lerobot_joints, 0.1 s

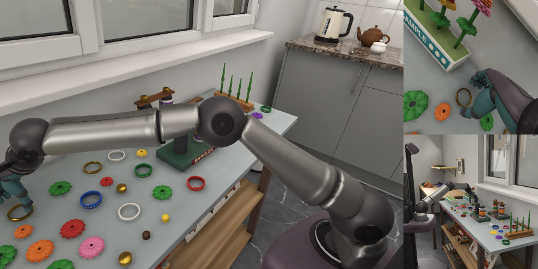R joints -46 63 27 38 -44 49 33, 528 612 42, 1 0 -100, 80 61 0, 64, tips 15 7 125, 21 86 126, 4 86 125, -12 86 122, -27 89 109. Torso joints 467. Base. Camera -56 505 536, 69 -49 -53, -54 -84 8
{"j1.pos": -45.5, "j2.pos": 63.5, "j3.pos": 26.8, "j4.pos": 37.8, "j5.pos": -43.7, "j6.pos": 49.0, "j7.pos": 33.0, "grip.pos": 67, "thumb_x.pos": 14.8, "thumb_y.pos": 7.2, "thumb_z.pos": 124.6, "index_x.pos": 21.0, "index_y.pos": 86.3, "index_z.pos": 125.8, "middle_x.pos": 3.9, "middle_y.pos": 86.2, "middle_z.pos": 125.5, "ring_x.pos": -12.1, "ring_y.pos": 86.5, "ring_z.pos": 121.6, "little_x.pos": -27.4, "little_y.pos": 88.8, "little_z.pos": 109.3, "t1.pos": 466.7, "forward.pos": 0.0, "left.pos": 0.0, "turn_left.pos": 0.0}

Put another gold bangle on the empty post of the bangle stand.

{"j1.pos": -45.6, "j2.pos": 64.6, "j3.pos": 25.8, "j4.pos": 39.4, "j5.pos": -44.2, "j6.pos": 46.5, "j7.pos": 34.5, "grip.pos": 61, "thumb_x.pos": 14.8, "thumb_y.pos": 12.2, "thumb_z.pos": 124.6, "index_x.pos": 21.0, "index_y.pos": 82.3, "index_z.pos": 125.8, "middle_x.pos": 3.9, "middle_y.pos": 81.2, "middle_z.pos": 125.5, "ring_x.pos": -12.1, "ring_y.pos": 81.5, "ring_z.pos": 121.6, "little_x.pos": -27.4, "little_y.pos": 84.8, "little_z.pos": 109.3, "t1.pos": 466.7, "forward.pos": 0.0, "left.pos": -0.1, "turn_left.pos": 0.0}
